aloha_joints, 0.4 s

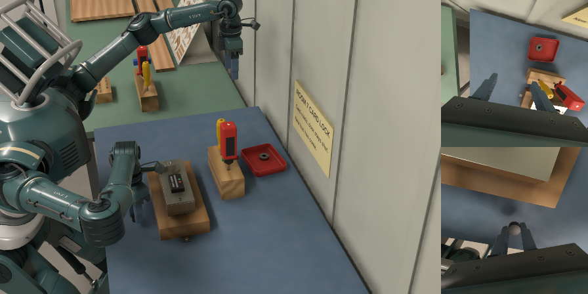R joints 98 38 -97 134 -87 84 -126, 297 -103 894, 1 0 -100, 66 -75 0, 25. L joints 123 37 -108 54 -70 107 -147, 550 334 1122, 0 0 -100, 28 -96 0, 70. Torso joints 323. Base. Camera 622 -1318 1932, -6 83 -55, 100 5 -2
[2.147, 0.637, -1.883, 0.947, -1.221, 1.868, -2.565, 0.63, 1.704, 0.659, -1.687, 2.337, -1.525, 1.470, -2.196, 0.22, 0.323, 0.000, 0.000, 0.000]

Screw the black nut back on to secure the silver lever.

[2.147, 0.637, -1.883, 0.946, -1.221, 1.868, -2.566, 0.63, 1.781, 0.459, -1.594, 2.127, -1.376, 1.533, -2.404, 0.00, 0.322, 0.000, 0.000, 0.000]
